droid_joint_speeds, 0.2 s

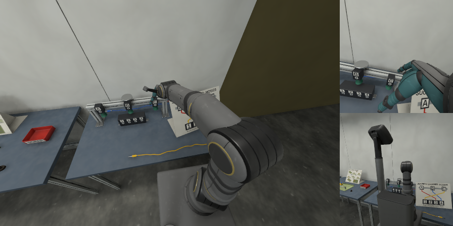R joints 27 -2 44 114 4 18 40, 514 169 366, 20 48 -85, 96 -28 7, 61, tips 13 -11 103, 13 89 104, 5 36 62. Torso joints 593. Base. Head -9 49. Camera 17 147 783, 65 -10 -75, -15 -99 0

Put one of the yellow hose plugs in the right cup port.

[-0.45, 0.47, 0.16, -0.03, -0.27, -0.19, 0.12, 0.25, 0.000, 0.000, 0.000, 0.000, 0.000, 0.000, 0.000, 0.000, 0.000, 0.000, 0.000, 0.000, 0.00, 0.00, 0.00]
